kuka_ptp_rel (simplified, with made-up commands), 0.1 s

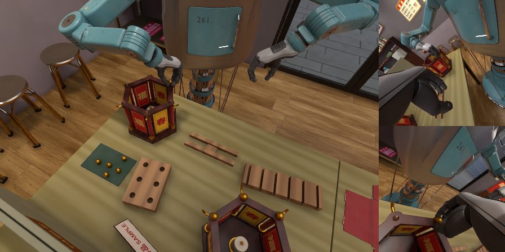R joints 51 54 -49 123 101 -84 -58, 315 -173 981, 1 0 -100, -46 89 0, 6, tips 16 36 124, 24 60 126, 5 53 124. L joints 81 58 -75 125 102 -63 -30, 359 141 1034, 0 0 -100, 2 100 0, 30, tips 15 -25 125, 24 -69 125, 7 -69 125. Torso joints 343. Base. Camera 907 -156 1500, -60 6 -80, 7 100 3

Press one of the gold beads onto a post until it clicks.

R: PTP_REL {A1 0.47, A2 -0.03, A3 0.23, A4 0.24, A5 0.43, A6 -0.34, A7 0.51}
R: GRIP(0.0)
R: SET_thumb({thumb_x -1.2, thumb_y -9.7, thumb_z 3.8})
R: SET_index({index_x 1.4, index_y 5.9, index_z 2.0})
R: SET_middle({middle_x 0.1, middle_y 3.5, middle_z 1.7})
L: PTP_REL {A1 0.00, A2 0.04, A3 0.01, A4 0.06, A5 0.00, A6 0.01, A7 0.02}
L: GRIP(30.2)
